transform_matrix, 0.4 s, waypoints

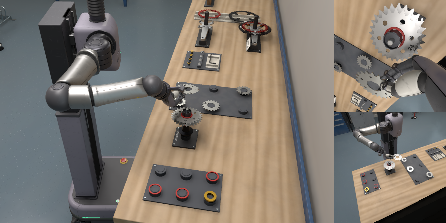R 388 -248 171, 56 82 -11, -7 -9 -99, 0, tips 13 35 104, 21 43 104, 6 44 104, -8 36 47. Base. Camera 342 -1313 916, -1 79 -62, 100 1 0
matrix: 0.823 -0.065 0.565 0.388 -0.569 -0.092 0.818 -0.248 -0.002 -0.994 -0.112 0.171; gripper: 0.000; thumb: 0.013 0.035 0.104; index: 0.021 0.043 0.104; middle: 0.006 0.044 0.104; ring: -0.008 0.036 0.047
base: 0.000 0.000 0.000

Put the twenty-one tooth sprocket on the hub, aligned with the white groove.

matrix: 0.482 -0.096 0.871 0.372 -0.876 -0.047 0.480 -0.332 -0.005 -0.994 -0.107 0.152; thumb: 0.018 0.061 0.090; index: 0.017 0.034 0.100; middle: 0.005 0.033 0.098; ring: -0.008 0.035 0.047
base: 0.001 0.000 0.000
